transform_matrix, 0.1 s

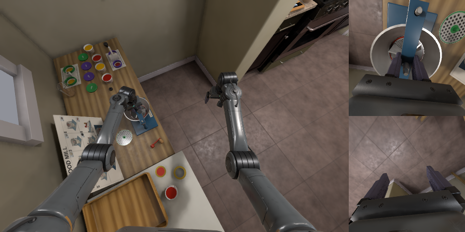R 608 -220 270, 0 0 -100, 0 100 0, 94. L 586 268 150, 0 0 -100, -49 87 0, 30. Base. Camera 216 2 1013, 36 2 -93, 4 -100 0
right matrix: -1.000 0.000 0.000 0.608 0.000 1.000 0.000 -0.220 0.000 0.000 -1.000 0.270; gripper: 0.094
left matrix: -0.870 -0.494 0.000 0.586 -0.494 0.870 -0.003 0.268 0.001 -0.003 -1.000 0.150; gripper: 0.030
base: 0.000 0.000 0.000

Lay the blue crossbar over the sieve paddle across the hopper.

left matrix: -0.870 -0.493 0.002 0.586 -0.493 0.870 -0.002 0.268 -0.001 -0.003 -1.000 0.151; gripper: 0.052
